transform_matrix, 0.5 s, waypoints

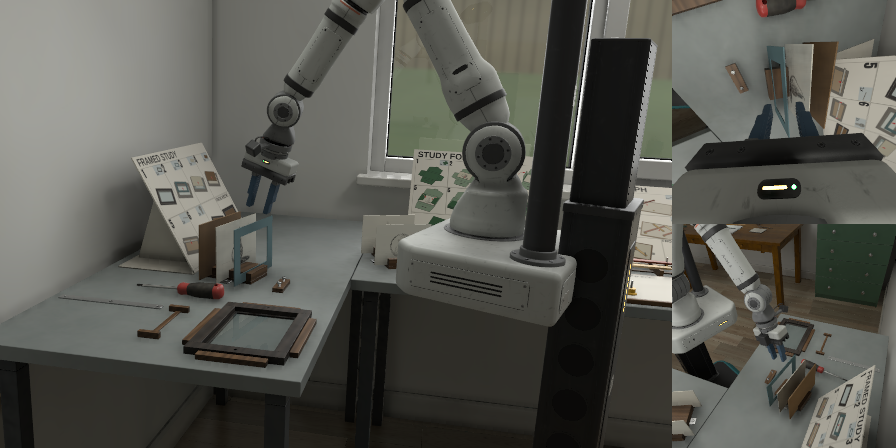R 542 113 181, 29 0 -96, 94 18 29, 33. Base. Camera -292 1182 450, 50 -84 -22, -85 -52 5
matrix: -0.170 0.942 0.290 0.542 0.984 0.178 -0.002 0.113 -0.053 0.285 -0.957 0.181; gripper: 0.033
base: 0.000 0.000 0.000

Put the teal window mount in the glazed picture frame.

matrix: -0.176 0.984 0.004 0.559 0.984 0.176 -0.009 0.127 -0.009 0.002 -1.000 0.157
